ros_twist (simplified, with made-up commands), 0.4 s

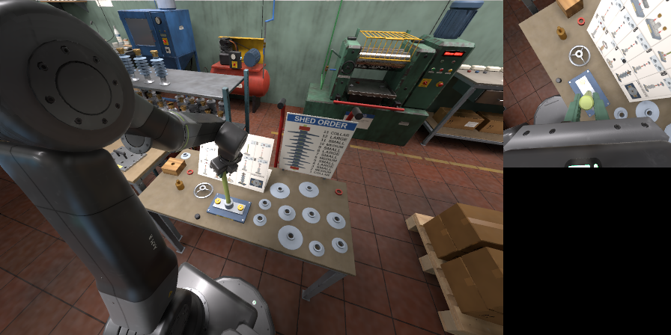R 185 -433 268, 36 -11 -93, -29 -96 0, 21. Base. Head -62 45. Camera -133 -74 763, 33 -63 -71, -89 -46 0

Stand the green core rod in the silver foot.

twist: {linear: {x: -0.002, y: 0.000, z: -0.002}, angular: {x: 0.00, y: 0.00, z: 0.00}}
gripper: {position: 0.042}
cmd_vel: {linear: {x: 0.000, y: 0.000}, angular: {z: 0.000}}
head: {pan: 0.00, tilt: 0.00}
